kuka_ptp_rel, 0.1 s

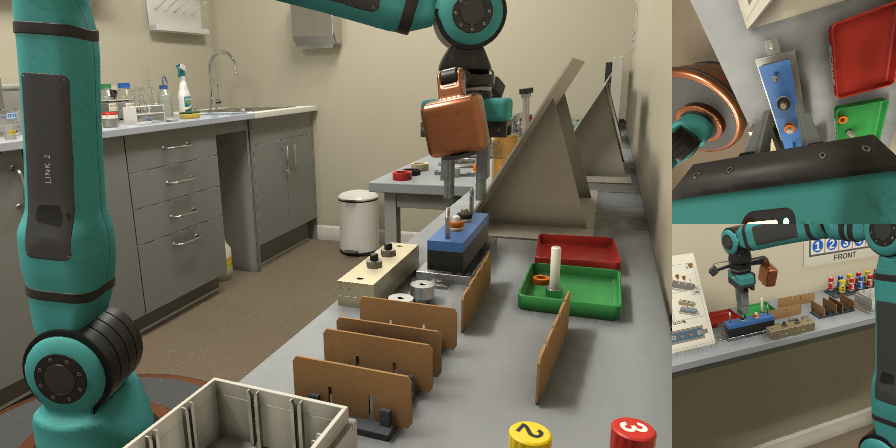R joints -42 0 107 0 73 109, 495 389 95, 0 -1 -100, 92 39 0, 32. Camera 952 -252 244, -73 64 -24, 67 74 -4

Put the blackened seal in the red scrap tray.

PTP_REL {A1 -0.03, A2 0.09, A3 0.29, A4 0.00, A5 -0.39, A6 0.03}
